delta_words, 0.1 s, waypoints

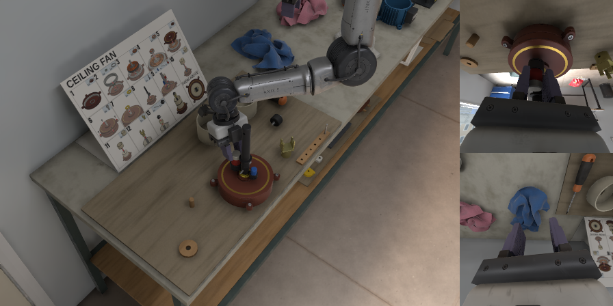R 187 858 1273, 0 100 0, -42 0 -91, 45. L 7 986 806, 17 95 -27, 85 0 52, 24. Base. Camera 1105, 0 78 63, 100 0 0

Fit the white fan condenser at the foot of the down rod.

R right 0 L right 0 tipaway 1 open 9 B500500500
